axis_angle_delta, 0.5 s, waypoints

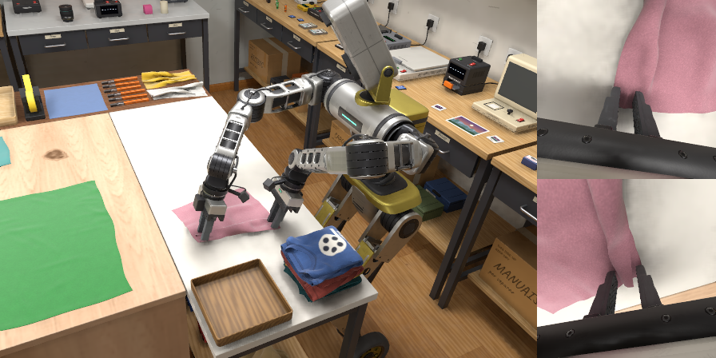R 590 40 881, 28 6 -96, 8 99 8, 27. L 386 72 876, 34 -2 -94, -8 -100 0, 19. Base. Camera 905 961 1767, -39 -71 -58, -89 45 5

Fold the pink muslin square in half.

right position: 0.0 0.0 0.0
left position: -0.1 -0.4 -0.3; rotation: -0.08 1.00 -0.03 0.5; gripper: 0.6
base: 0.0 0.0 0.0
